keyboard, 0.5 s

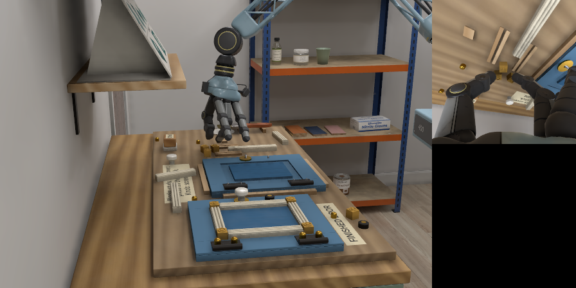R -9 432 1494, -16 97 -17, 50 -7 -86, 33, tips 0 -29 176, 30 125 157, 0 27 178, -30 125 157. Base. Camera 507, 0 30 95, 100 1 0

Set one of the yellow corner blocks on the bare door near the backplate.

> f13 s1 x11 thumb 0 1 0 index 0 0 -1 middle 0 -2 0 ring 0 0 -1
